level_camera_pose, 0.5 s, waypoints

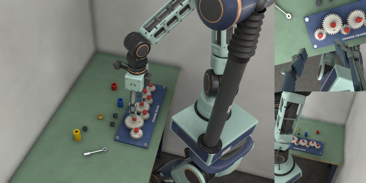R 10 795 734, 1 100 0, 28 0 96, 70. Camera 992, 1 70 71, 100 -2 0
R503699434501600500528500596070

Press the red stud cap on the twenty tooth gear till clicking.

done
